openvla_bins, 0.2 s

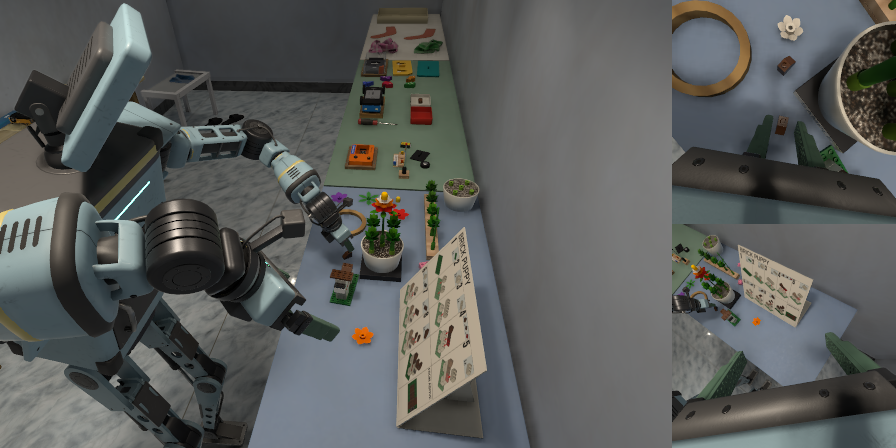R -45 106 565, 49 40 77, 60 49 -63, 110. L 36 68 1374, 38 56 74, 53 52 -67, 31. Base. Camera 1753, -3 -78 -63

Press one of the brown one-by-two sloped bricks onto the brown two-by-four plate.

128 128 128 128 128 128 255 128 129 130 127 127 127 72 128 128 128
